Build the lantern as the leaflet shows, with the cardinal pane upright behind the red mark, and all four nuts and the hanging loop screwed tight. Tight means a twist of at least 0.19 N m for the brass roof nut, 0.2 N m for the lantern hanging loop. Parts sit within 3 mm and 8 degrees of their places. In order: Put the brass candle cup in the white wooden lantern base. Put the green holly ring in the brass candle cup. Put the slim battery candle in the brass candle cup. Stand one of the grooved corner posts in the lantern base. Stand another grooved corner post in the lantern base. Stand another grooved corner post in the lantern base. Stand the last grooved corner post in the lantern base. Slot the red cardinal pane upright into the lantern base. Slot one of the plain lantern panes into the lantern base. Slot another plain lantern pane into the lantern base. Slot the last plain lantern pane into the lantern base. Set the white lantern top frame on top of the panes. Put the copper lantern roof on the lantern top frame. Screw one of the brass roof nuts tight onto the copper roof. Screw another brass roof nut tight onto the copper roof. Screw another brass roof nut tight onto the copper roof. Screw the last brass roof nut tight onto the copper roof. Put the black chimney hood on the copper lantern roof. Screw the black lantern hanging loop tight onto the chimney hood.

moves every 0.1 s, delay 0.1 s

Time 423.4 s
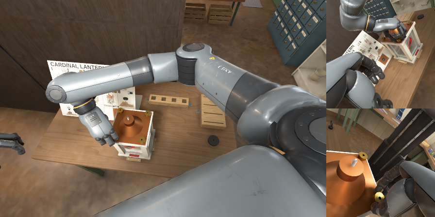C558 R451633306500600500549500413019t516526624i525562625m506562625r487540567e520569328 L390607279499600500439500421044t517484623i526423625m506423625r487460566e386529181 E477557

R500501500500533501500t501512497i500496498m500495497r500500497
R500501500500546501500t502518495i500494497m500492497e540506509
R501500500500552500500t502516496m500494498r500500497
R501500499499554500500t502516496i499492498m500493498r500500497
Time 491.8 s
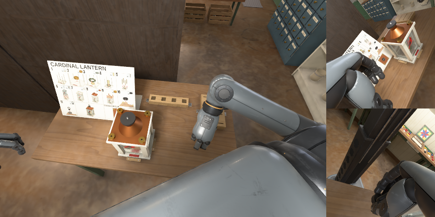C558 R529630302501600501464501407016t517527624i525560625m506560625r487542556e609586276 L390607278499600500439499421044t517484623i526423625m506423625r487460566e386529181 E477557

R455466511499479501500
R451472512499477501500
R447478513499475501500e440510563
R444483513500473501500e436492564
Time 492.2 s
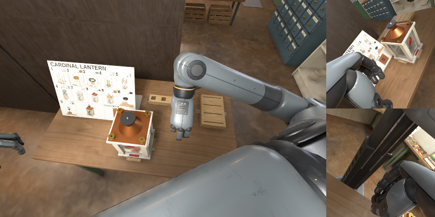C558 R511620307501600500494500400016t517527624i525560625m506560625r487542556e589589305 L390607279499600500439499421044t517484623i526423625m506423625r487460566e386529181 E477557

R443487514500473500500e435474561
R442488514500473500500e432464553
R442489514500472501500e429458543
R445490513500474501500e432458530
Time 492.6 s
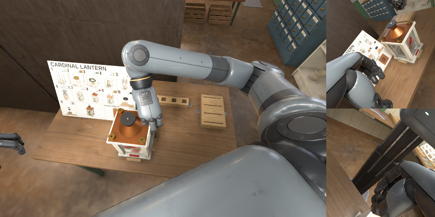C558 R486615313501600499535498406016t517527624i525560625m506560625r487542556e559575328 L390607278499600500439499421044t517484623i526423625m506423625r487460566e386529181 E477557

R450492512500476501500e437460518
R462497509501482502500e452467509
R476502505501488502500e469478503
R489503503500494501500e486488501
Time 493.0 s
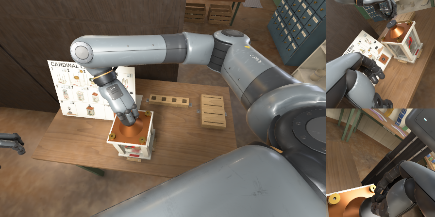C558 R469614317501600499560499420016t517527624i525560625m506560625r487542556e538562334 L390607279499600500439499421044t517484623i526423625m506423625r487460566e387529181 E477557

R497501501500498501500
hold
hold
Rt500514497i499493497r500501500
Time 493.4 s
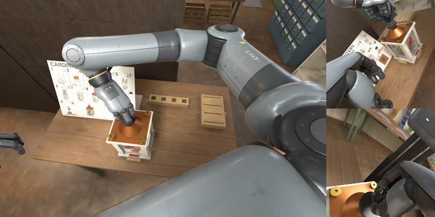C558 R468614317500600499561499421016t517527624i525560625m506560625r487542556e535560334 L390607278499600500439499421044t517484623i526423625m506423625r487460566e386529181 E477557

R499501501500500498500
R499502502501500496500e492493500
R499504501e492493500
R499505500500501499500e495495500
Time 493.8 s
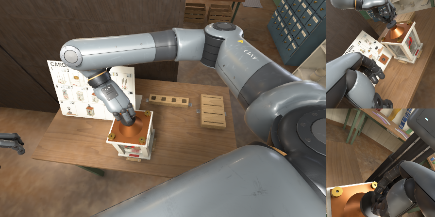C558 R468615318504600500561497421016t516527624i525559624m506560625r486543556e533559334 L390607279499600500439499421044t517484623i526423625m506423625r487460566e386529181 E477557

R500505500e499493501
R501504501500500500500e498493501
R501503500e498497500
R500500500
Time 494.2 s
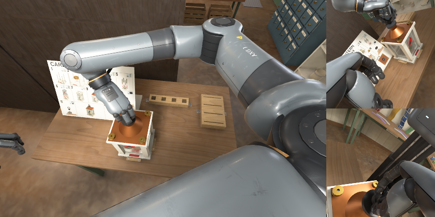C558 R467617318504600500561497420016t515527624i525559624m506560624r486543556e533557334 L390607279499600500439499421044t517484623i526423625m506423625r487460566e386529181 E477557

hold
hold
hold
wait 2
R501501500500504502500t503515496e507496502
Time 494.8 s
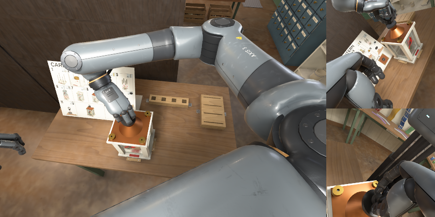C558 R467617318504600500560497420016t515527624i525559624m506560624r486543556e533557334 L390608279499600500439499421044t517484623i526423625m506423625r487460566e386529181 E477557

R502502500499510505500t503517496m500492497e515490504
R502502500499520504500i499493498
R501502500500530501500
R501502500500540500500
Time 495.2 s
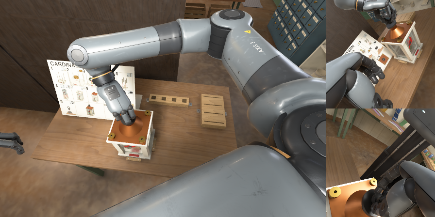C558 R467616318500600499536499407016t516527624i525559624m506560625r486543556e540553335 L390606279499600500439500421044t517484623i526423625m506423625r487460566e386529181 E477557

R500502500499548500500
R500502500499551500500
R500502500500552500500
R500503500500552501500
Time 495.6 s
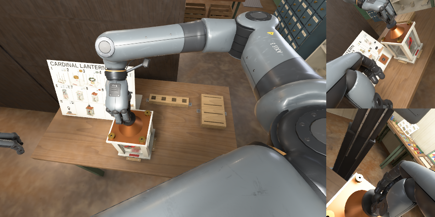C558 R467616318500600500473499404016t516527624i525559624m506560625r486543556e558553334 L390606279499600500439500421044t517484623i526423625m506423625r487460566e386529181 E477557

R500503500500551501500e543489489
R500503500499548500500 Le499499502
R500504501499545500500
R500503501500543501500e522493491
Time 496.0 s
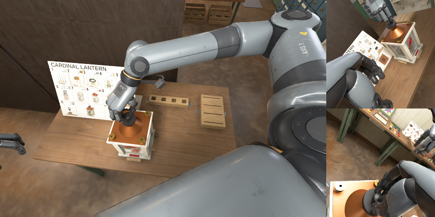C558 R467617318500600500416500446016t516527624i525559624m506560624r486543556e573550330 L390607279499600500439499421044t517484623i526423625m506423625r487460566e386530181 E477557

R500503500500540501500
R500503499499539501500
R500503500500542500500
R500503501500546500500
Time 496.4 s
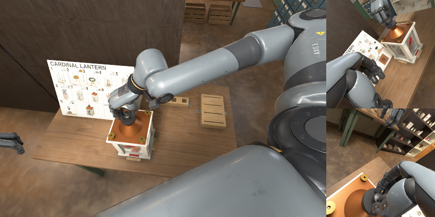C558 R467616318500600500400500504016t516527624i525559624m506560625r486543556e579554327 L390606279499600500439500421044t517484623i526423625m506423625r487460566e386529181 E477557

R499503501500550501500
R499503501500552501500e474537503
R499503501500552500500
R499503501501551500500
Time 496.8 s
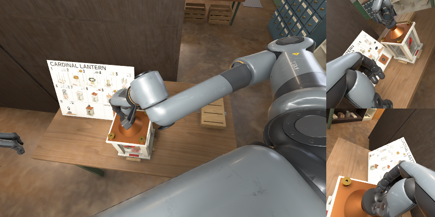C558 R467617319499600500429499570016t516527624i525559624m506560625r486543556e570569328 L390606279499600500439499421044t517484623i526423625m506423625r487460566e386529181 E477557

R500503501501546499500e454531501
R501501501501538499500 L500500500
R501500501501524499500
hold
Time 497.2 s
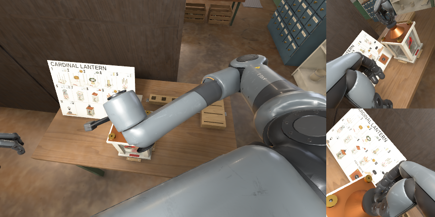C558 R467618319500600501483499598016t516527624i525559624m506560625r486543556e555580327 L390607279499600500439499421044t517484623i526423625m506423625r487460566e386529181 E477557

R501501501500502500500
hold
Rt502514496m500493497
R500500500t501506499i500497499m500497499
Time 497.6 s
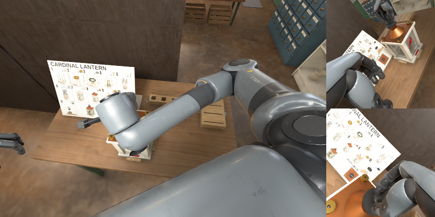C558 R467618319500600501487499599016t516527624i525559624m506559624r486543556e554581327 L390607278499600500439499421044t517484623i526423625m506423625r487460566e386529181 E477557

R500499499500499500500t500499500i500501500m500501500
R501499499500497500500t500499500
R501498499500495500500t500498500i500502500m500502500
R500498499500486500500t500498500i500502500m500502500e514487504
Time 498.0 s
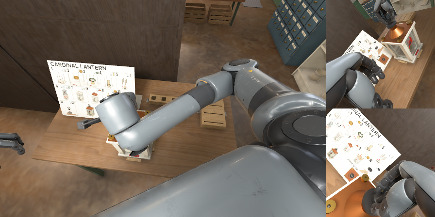C558 R467617318500600501484499599020t516525624i525561625m506561625r486543556e555580327 L390607278499600500439499421044t517484623i526423625m506423625r487460566e386529181 E477557

R500498499500474500500t500496500i500505500m500505500
R501499499499462500500t500492499i501512499m500513499r500499504
R502501499499453500500i501512500r500499505
R502501500500449500500t501496500m500509500r500499505e546465495
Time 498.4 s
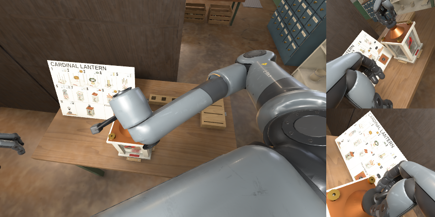C558 R467617318501600501435500576037t516519623i526572624m506572624r487542559e569570328 L390607278499600500439500421044t517484623i526423625m506423625r487460566e386529181 E477557

R502500500500448501500r500499505
R501499500499449501500t501501500r500499505
R500499500499451501500t500501500r500499504
R500499501499454501500r500499503
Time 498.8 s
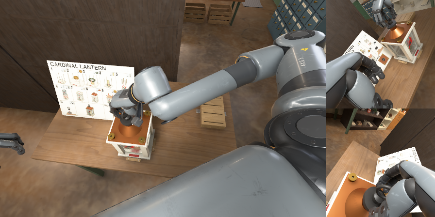C558 R467617318500600501401500510041t517518624i526575625m506575625r487541565e579554327 L390607278499600500439499421044t517484623i526423625m506423625r487460566e386529181 E477557

R500499502499458500500
R500499502499460500500
R500499500499459500500
R500498499499457500500
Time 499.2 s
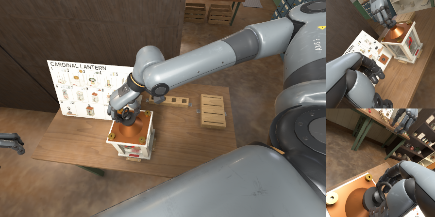C558 R468617319500600501409500458041t517518624i526575625m506575625r487540567e573546330 L390607278499600500439499421044t517484623i526423625m506423625r487460566e386529181 E477557

R499498499499454500500
R499499499499451500500
R499499499499449500500
R500499500499448499500e453509507
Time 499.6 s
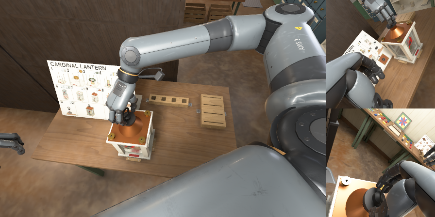C558 R467617318498600500458499409041t517518624i526575625m506575625r487540567e558552334 L390607278499600500439499421044t517484623i526423625m506423625r487460566e386529181 E477557

R500499500500447499500
R499500499500447499500e452502501
R499500499500452499500
R500501500500460499500
